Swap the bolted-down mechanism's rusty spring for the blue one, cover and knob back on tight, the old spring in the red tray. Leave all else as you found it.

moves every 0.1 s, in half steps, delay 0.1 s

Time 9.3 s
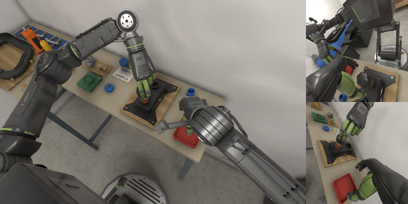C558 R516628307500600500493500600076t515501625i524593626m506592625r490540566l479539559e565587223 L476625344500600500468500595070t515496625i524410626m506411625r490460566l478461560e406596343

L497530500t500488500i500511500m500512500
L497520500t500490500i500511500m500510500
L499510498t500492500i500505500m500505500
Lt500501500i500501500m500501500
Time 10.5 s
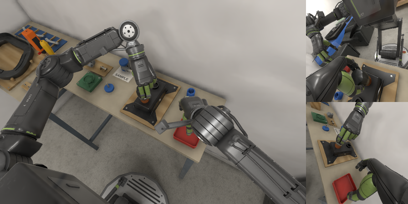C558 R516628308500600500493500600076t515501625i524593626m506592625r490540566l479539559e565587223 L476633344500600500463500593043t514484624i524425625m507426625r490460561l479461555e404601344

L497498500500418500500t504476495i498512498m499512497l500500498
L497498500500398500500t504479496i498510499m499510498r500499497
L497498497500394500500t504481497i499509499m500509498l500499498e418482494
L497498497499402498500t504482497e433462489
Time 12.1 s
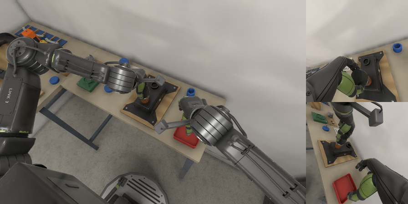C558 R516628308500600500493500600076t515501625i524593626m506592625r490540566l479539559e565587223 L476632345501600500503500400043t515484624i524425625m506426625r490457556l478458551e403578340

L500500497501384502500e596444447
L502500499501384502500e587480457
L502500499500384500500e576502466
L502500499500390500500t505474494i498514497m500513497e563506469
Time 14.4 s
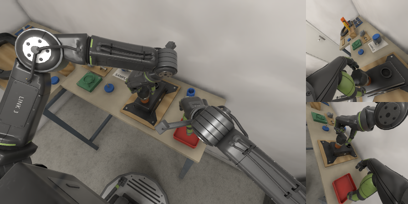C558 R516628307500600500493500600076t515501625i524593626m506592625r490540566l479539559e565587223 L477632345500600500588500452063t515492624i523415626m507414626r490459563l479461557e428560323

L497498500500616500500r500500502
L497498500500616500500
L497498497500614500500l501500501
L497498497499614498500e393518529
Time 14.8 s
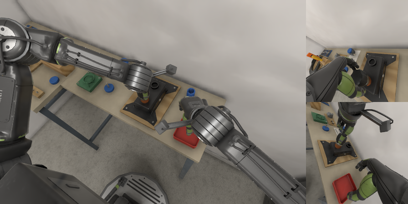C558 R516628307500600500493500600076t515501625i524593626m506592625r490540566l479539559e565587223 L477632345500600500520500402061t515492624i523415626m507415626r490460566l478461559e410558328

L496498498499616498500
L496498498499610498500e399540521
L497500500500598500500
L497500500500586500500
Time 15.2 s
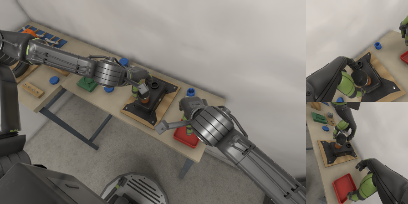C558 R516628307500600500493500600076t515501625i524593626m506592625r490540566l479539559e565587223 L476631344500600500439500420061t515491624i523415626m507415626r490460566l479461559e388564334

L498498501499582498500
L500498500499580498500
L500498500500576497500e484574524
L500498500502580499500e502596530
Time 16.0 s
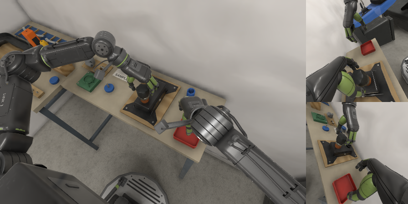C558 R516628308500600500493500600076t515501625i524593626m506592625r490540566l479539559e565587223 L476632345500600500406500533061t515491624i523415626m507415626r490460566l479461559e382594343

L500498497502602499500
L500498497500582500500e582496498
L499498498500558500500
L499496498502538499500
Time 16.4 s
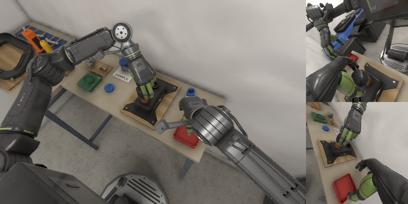C558 R516628308500600500493500600076t515501625i524593626m506592625r490540566l479539559e565587223 L476632344500600499451501587061t515491624i523415626m507415626r490460566l479461559e400598344

L497498497503520500500
hold
L497498500
hold
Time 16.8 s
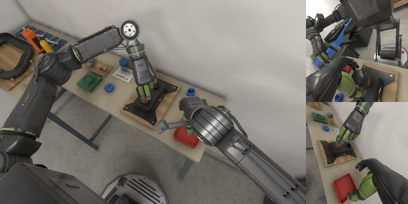C558 R516628307500600500493500600076t515501625i524593626m506592625r490540566l479539559e565587223 L476632344500600500468500595061t515491624i523415626m507415626r490460566l479461559e405597343

Lt500494500i500505500m500506500
L499500498t500488500i500511500m500512500
L499502498500498500500t500488500i500511500
L499502498500492500500t500496499i500501499m500502499
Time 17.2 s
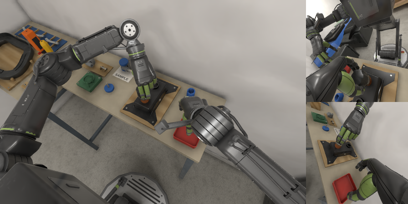C558 R516628308500600500493500600076t515501625i524593626m506592625r490540566l479539559e565587223 L476632344500600500467500595046t515485625i524423626m507424626r490460566l479461559e405597343

L497500497500482500500t501485498i499503499m500504498r500500498l500500498
L497500497500462500500t503471493i499510498m499511496r500500497e464496504
L497500497500440500500t505463490i499516497m499515495l500500497
L497498497500414500500m499515495r500500497
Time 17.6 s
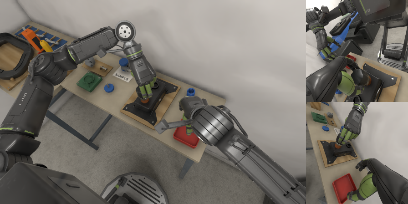C558 R516628308500600500493500600076t515501625i524593626m506592625r490540566l479539559e565587223 L476632345499600501449499586044t514483624i523424625m506424625r490460564l479461558e400597344

L499498496499396498500t505461488i498520496m500519494r500500497l501499498e410488496
L499498496499396498500t505462488r500500497l501499498
L499498496499404498500t505464489i498518496m500518495r500500497l501499498e439458487
L499498496500408500500t506466490i498516496m499516495r500500497l500500498
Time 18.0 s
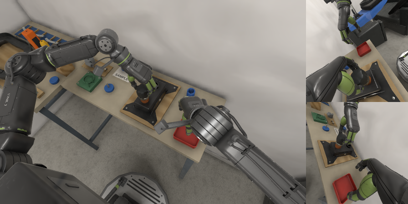C558 R516628308500600500493500600076t515501625i524593626m506592625r490540566l479539559e565587223 L476632345499600500405499531043t513483624i524424625m507425625r490460561l479460555e383594343

L500500494502412499500t506469492i499514497m499515496l500500498
L500500494502414499500t506473494i499513498m499513497r500499497l500500498
L500500494500414500500t505475494i499512498m500512497l500499498e512458492
L500500494500414500500t505476495i499511498m500512497e530452492
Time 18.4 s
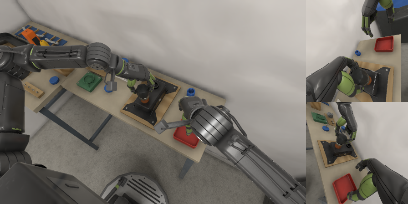C558 R516628308500600500493500600076t515501625i524593626m506592625r490540566l479539559e565587223 L476632345500600500406500467044t514483624i524424625m506424625r491459558l479460553e377585340

L502500496500410500500t505478495m500511497r499499499
L502500496500400500500t505477495m500512497l500499499e571456494
L502500496500392500500t505476495i499512498r499499499
L503500497501388502500t505474494i498513498m500513497r500498499
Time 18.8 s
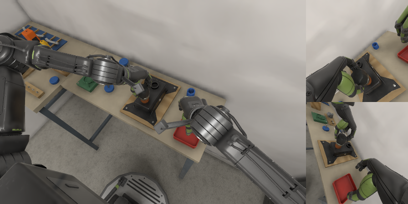C558 R516628308500600500493500600076t515501625i524593626m506592625r490540566l479539559e565587223 L476632345500600499458500409044t514483624i524424625m506425625r490458556l478458551e391573339

L503500497501386502500t505472494i498514498e612472483
L503500497501384502500t505472493
L503500497501384502500e607468461
L503500500501386502500e599464452
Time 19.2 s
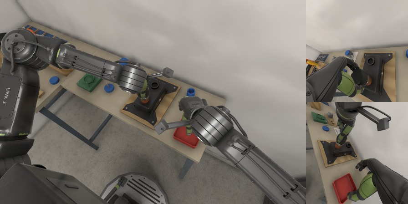C558 R516628307500600500493500600076t515501625i524593626m506592625r490540566l479539559e565587223 L476632344500600499530499405044t514483624i523424625m506425625r490457556l478458551e408570336

L501500502503384500500
L501500502501384502500e575506470
L501500502500388500500t505474494i499513497e562512474
L500500503502402499500e550510478
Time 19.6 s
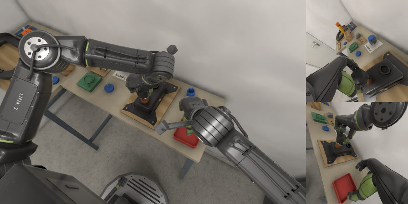C558 R516628307500600500493500600076t515501625i524593626m506592625r490540566l479539559e565587223 L476632344499600500591500459044t514483624i523423626m506424626r490457556l478458551e426566328

L500500503502420499500e535508483
L500500503502442499500e529494478
L500500503500462500500e525486474
L498498504502482499500
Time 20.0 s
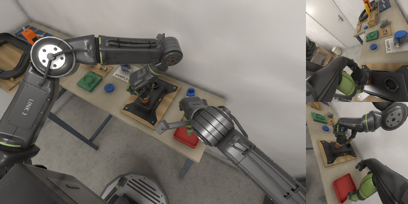C558 R516628307500600500493500600076t515501625i524593626m506592625r490540566l479539559e565587223 L476632344500600500599500510044t514483624i523423625m506424626r490457556l478458551e434567324

Lt505473494i499515497m500514496
hold
R497498500
Lt503481496i499510498m500510497
L498496504t501494500i500503500m500503500
L498494504t500501500i500499500m500499500
L500494503500502500500t500503500i500497500m500497500
L498496501500510500500t501506500i500495500m500495500e498504504
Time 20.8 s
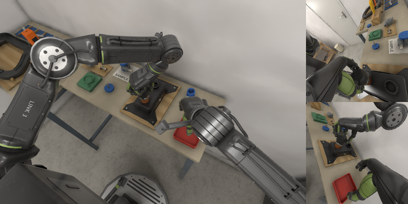C558 R516628307500600500493500600076t515501625i524593626m506592625r490540566l479539559e565587223 L477631344500600500599500515047t514484624i523422625m506422626r490457556l478458551e435565322

L499498498500530500500t501509500i500491500m500492499r500501502l500501501e491498505
L496498498500554500500t501507500i500493500m501492499r500502506l501502505
L497496497502582499500t500503500i500498500m501496500r500502504l500502504e471476503
L496496498502604499500r500502507l501502506
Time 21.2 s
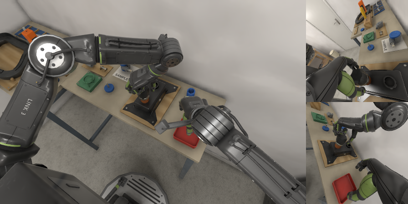C558 R516628308500600500493500600076t515501625i524593626m506592625r490540566l479539559e565587223 L477631345500600500600500493062t515492624i523414625m506415625r490458558l478459552e433564322

L497498500500614500500t500499500m500502500l500501504
L496500498498616501500r500501505l501501504
L496498498498616501500r500500502l500500502e417494529
L497498500499616498500
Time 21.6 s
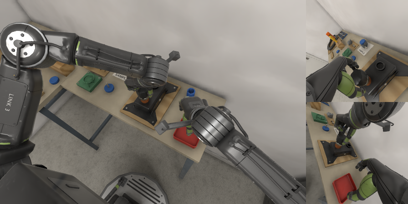C558 R516628307500600500493500600076t515501625i524593626m506592625r490540566l479539559e565587223 L477631344500600500563500422061t515492624i523415625m506415625r490460565l479461558e421558325

L497498500499616498500
L496498498500614500500e396512526
L497498497500614500500
L499498498499612498500e399540523
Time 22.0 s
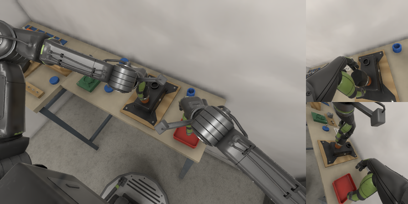C558 R516628307500600500493500600076t515501625i524593626m506592625r490540566l479539559e565587223 L477631344500600500481500402061t515491624i523415625m506415625r490460566l479461559e400560331

L497498500500600497500
L496500501500588497500
L497500500500582500500
L500498500500580500500
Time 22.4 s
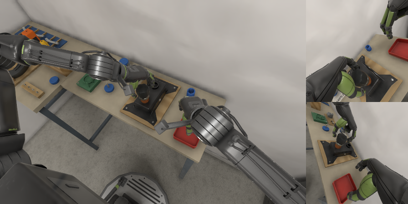C558 R516628307500600500493500600076t515501625i524593626m506592625r490540566l479539559e565587223 L476631344500600500415500448061t515491624i523415625m506415625r490460566l479461559e379571336

L500498500499578498500
L500498500499580498500e498580525
L499498498500586500500e519606531
L497500500500590500500
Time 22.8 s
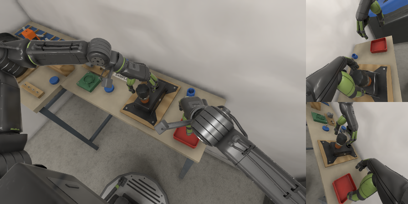C558 R516628307500600500493500600076t515501625i524593626m506592625r490540566l479539559e565587223 L477631344500600500400500497061t515491624i523415625m506415625r490460566l479461559e378581340

L497500500502600499500
L500498497502610499500
L500498497502604499500
L500498497502588499500e584502499
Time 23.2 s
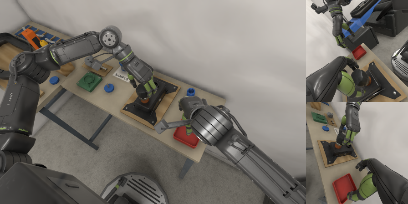C558 R516628308500600500493500600076t515501625i524593626m506592625r490540566l479539559e565587223 L476631344500600500430500572061t515491624i523415625m506415625r490460566l479461559e394596344

L500498497500564500500
L499498498501542502500
L499498498503522500500
L497498500
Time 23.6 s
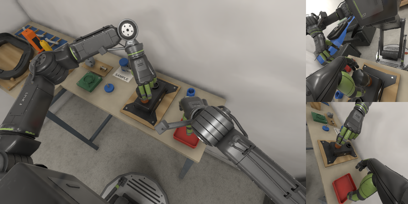C558 R516628307500600500493500600076t515501625i524593626m506592625r490540566l479539559e565587223 L476631344500600500466500594061t515491624i523415625m506415625r490460566l479461559e404596343

hold
hold
L499500498500500500500t500496500i500503500m500504500
L499502498500498500500t500488500i500512500m500512500
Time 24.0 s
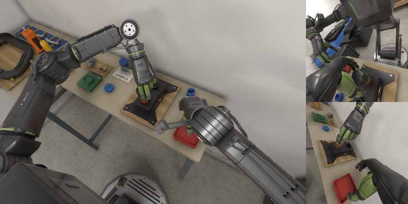C558 R516628307500600500493500600076t515501625i524593626m506592625r490540566l479539559e565587223 L476631344500600501468500595061t515491624i523415625m506415625r490460566l479461559e404596343

L499502498500492500500t500488500m500512500
L499500498500482500500t500496500i500502500m500502500
L497498497500462500500t501485498i499504499m500504498r500500498l500500498
L496498498500440500500t503470493i499511498m499510496r500500497l501500497
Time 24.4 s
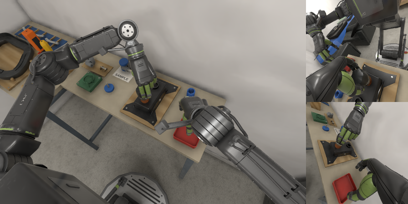C558 R516628307500600500493500600076t515501625i524593626m506592625r490540566l479539559e565587223 L477632345500600501454499589047t513485624i523423625m506424625r490460565l478461559e400596344

L496498498500414500500t505463489i499516497m499515495e419492501
L497498497500396500500i499516497r500500497l501499497
L499496496499398498500t506462488i498521496m500519495r500500497e423470490
L500496494500404497500t506464489i498520496m500518495l500500498e437456485
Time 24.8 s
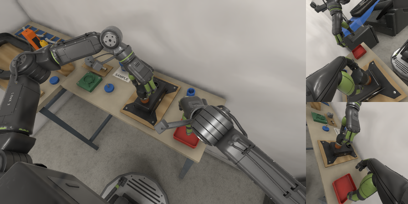C558 R516628308500600500493500600076t515501625i524593626m506592625r490540566l479539559e565587223 L476632345499600500408499539042t512481624i524423625m506425624r490460561l479460555e383593343

L500498494502408499500t507466490i498519496m500517495r500500497l500500498
L500498494500414500500t507470492i498515497m500514496l500500498
L500498494499418498500t507476495i498512498m500511498r500499497l500499498
L500498494500416500500t507480496i499510498m500509498l500499498e511456491
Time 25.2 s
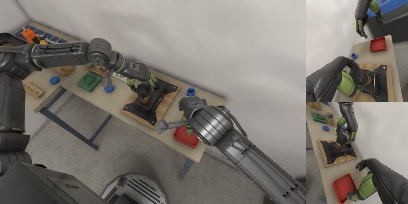C558 R516628308500600500493500600076t515501625i524593626m506592625r490540566l479539559e565587223 L476632345500600500403500476043t512482624i524424625m507425625r490460558l479460553e377584340

L500498494500416500500t506482496i499509498m499508498e528446489
L502498493500414500500t506484497i499508498r499499499l500499499
L502498493501406502500t506482497i499509498l500499499e567452492
L503498495501394502500t506476495i498513498m500511497r499499499
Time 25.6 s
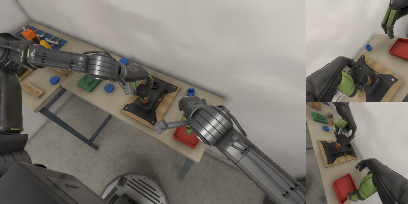C558 R516628308500600500493500600076t515501625i524593626m506592625r490540566l479539559e565587223 L476632345500600500430500428043t513483624i524423625m506425625r490459557l478459551e381576339

L503498495501388502500t506470492i498516497m500514496r500498499e606460486
L503498497501388502500t506468492i498517497
L503498497501386502500e610482477
L503498497501384502500t506469492i499516497e606490473
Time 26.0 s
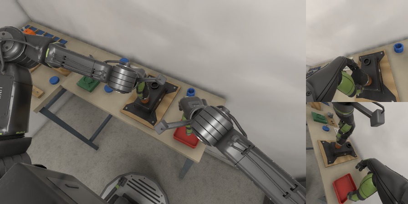C558 R516628307500600500493500600076t515501625i524593626m506592625r490540566l479539559e565587223 L476632345500600500505500400043t513483624i523424625m506425625r490457556l478458551e401568336

L504498499501384502500t507470492i499515497e599486465
L503498500501384502500t507472493i499514497m500512496
L503498500503384500500t507474494m500512497e578502468
L501498502502386499500t507475494i499513498m500511497e565506471
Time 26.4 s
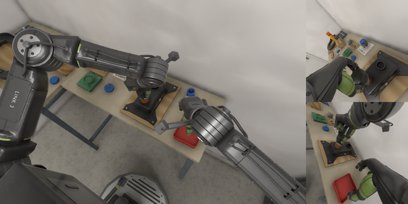C558 R516628307500600500493500600076t515501625i524593626m506592625r490540566l479539559e565587223 L476632344500600500579500438043t512482624i523424625m505425625r490457556l478458551e421566330

L501498502502400499500e553508476
L501498502500416500500t507476495e538512483
L501498502500440500500t506477495e528500481
L500498503500460500500e528486474
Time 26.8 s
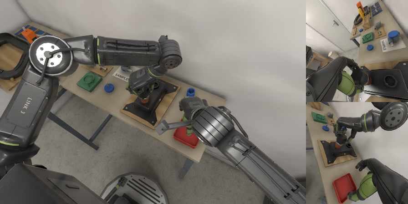C558 R516628307500600500493500600076t515501625i524593626m506592625r490540566l479539559e565587223 L476632344500600500600500502043t513482624i524423626m505425625r490457556l478458551e432568325

L500498503502478499500
Lt505476494i498515497
hold
Lt505474494i498516497m501513496
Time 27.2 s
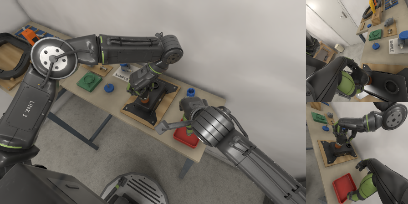C558 R516628307500600500493500600076t515501625i524593626m506592625r490540566l479539559e565587223 L477632344500600500599500515043t513482624i523423625m505424625r490457556l478458551e435566322

Lt504479496i499513498m501511497
L500496503t502492499i500505499m500504499
L500494503t500501500i500499500m499499500
L500494503502502499500t500503500i500497500m499497500
L498494501502508499500t500505500i500496500m500496500
L497494500500526500500t501510500i500492500m501492500r500501502l500501501e493498504
L497496500500548500500t501508500i500492500m501492500r500502506l501502505
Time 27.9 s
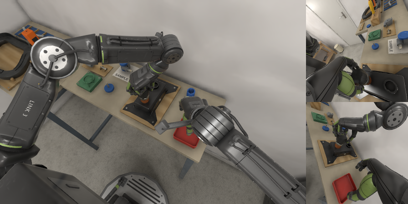C558 R516628307500600500493500600076t515501625i524593626m506592625r490540566l479539559e565587223 L477631344500600500599500513049t513485624i523419626m505421625r490457556l478458551e435565322

L496498498500578500500t502504500i500497500m501494500r500501504l500501504
L496498498500602500500i500501500m501499500r500503504l500501503
L496498498500612500500r500502504l501502503
L497498500500616500500m500502500l501502503e430482523
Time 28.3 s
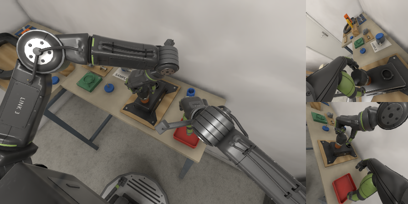C558 R516628307500600500493500600076t515501625i524593626m506592625r490540566l479539559e565587223 L477631344500600500592500460063t515491624i523414626m506413625r490459561l478460555e429560322

L497498500500616500500e418498536
L497498500500616500500r500500502l500500502
L496498498500616500500r500499501
L496498498500616500500r500499501e394514527
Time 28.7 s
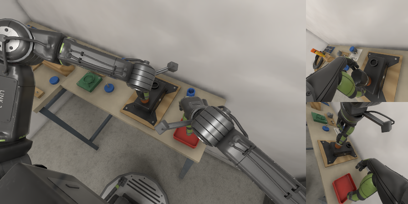C558 R516628307500600500493500600076t515501625i524593626m506592625r490540566l479539559e565587223 L477631345500600500529500404061t515491624i523415626m506415625r490461564l479462558e412558328

L497498497499616498500r500499501l500499501
L496498498499612498500e396538523
L497498500500602500500
L498500501500590500500
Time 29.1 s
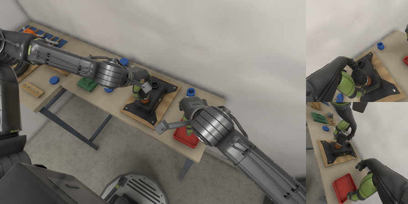C558 R516628307500600500493500600076t515501625i524593626m506592625r490540566l479539559e565587223 L476631344500600500438500421061t515491624i523415626m506415625r490460566l478461559e385565335

L498500501499584498500
L498498501499578498500
L500498500499578498500
L499498498502578499500e497576524
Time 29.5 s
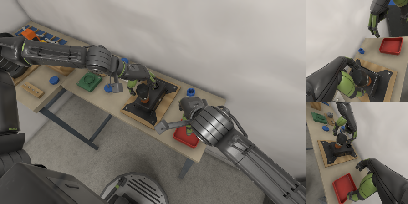C558 R516628307500600500493500600076t515501625i524593626m506592625r490540566l479539559e565587223 L476631344500600500406500465061t515491624i523415626m506415625r490460566l478461560e378573337

L499498498502584499500e512602529
L497500500500590500500
L497500500500600500500
L500498497502608499500
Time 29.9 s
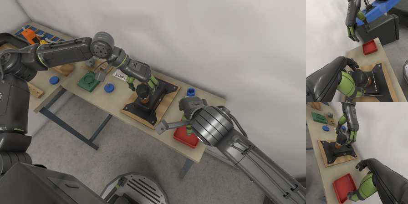C558 R516628308500600500493500600076t515501625i524593626m506592625r490540566l479539559e565587223 L476631344500600500404500526061t515491624i523415626m506415625r490460566l478461560e381590342

L502498496502606499500
L500498497500592500500
L499498498500568500500
L499498498502546499500
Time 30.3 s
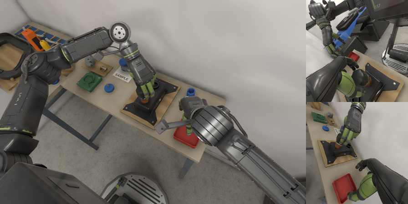C558 R516628308500600500493500600076t515501625i524593626m506592625r490540566l479539559e565587223 L476631344500600500447500585061t515491624i523415626m506415625r490460566l478461560e398596344

L497498497503526500500
L496498498501510502500
L497498500
hold
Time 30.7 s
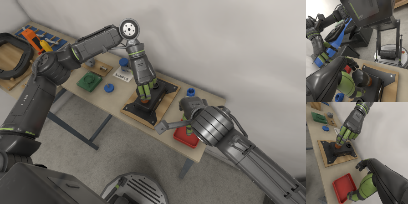C558 R516628307500600500493500600076t515501625i524593626m506592625r490540566l479539559e565587223 L476631344500600500468500595061t515491624i523415626m506415625r490460566l478461560e405596343

Lt500498500m500501500
L499500498t500487500i500511500m500512500
L499502498t500488500
L499502498500496500500i500511500m500510500e497496500
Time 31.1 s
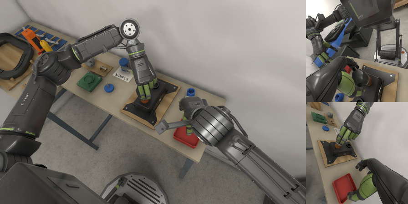C558 R516628307500600500493500600076t515501625i524593626m506592625r490540566l479539559e565587223 L476631344500600500468500595047t515485624i523422626m506424625r490460566l478461560e405596343

L497500497500488500500t500503500m500501500e484494500
L497500497500470500500t501486498i500507499m500507498r500500499l501500499
L499500498500448500500t503471493i499513497m500513495r500500497l501500497
L497500500500424500500t505459488i498517496m499518494
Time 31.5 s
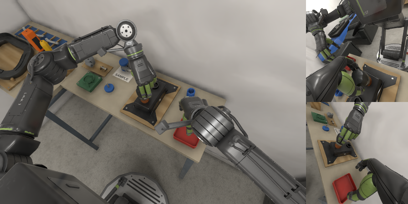C558 R516628307500600500493500600076t515501625i524593626m506592625r490540566l479539559e565587223 L476632344500600500453500588045t514486624i524425626m506426625r490460566l479461559e401596344

L497498500500402500500m499517494r500500497e411488497
L497498497500396500500t505461488i498519495m499518494r500500497l501500497
L497498497502402499500t505464490i498518496e430460486
L499498496502408499500t505468491i498516496m500516495r500500497
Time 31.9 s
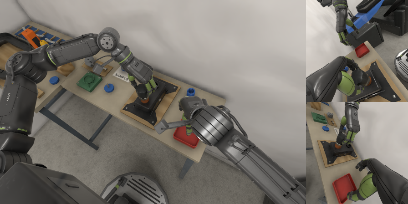C558 R516628308500600500493500600076t515501625i524593626m506592625r490540566l479539559e565587223 L476632345499600500404499529043t514484624i524426625m506426625r490460561l479461555e381591342

L499498496500412500500t505472493i498514497m500514496r500500497l500500498
L499498496499414498500t505475495i499512498m500512497l500500498
L499500496500414500500t504479496i499510498m500510498r500499497e504452489
L499500496501414502500t504480497l500499498e525444489
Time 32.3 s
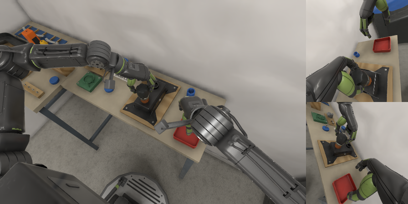C558 R516628308500600500493500600076t515501625i524593626m506592625r490540566l479539559e565587223 L476632345500600500404500473044t514484624i524425626m505425625r491460559l479461553e377584340

L500500494501412502500t504482497i499509498m501509498
L500500494501404502500t504480496i499511498m501511497r499499499e563452494
L500500497500396503500t505475495i499512498m500512497l500499500
L502500496501390502500t506471493i499515497m500515495r499499499e602458487
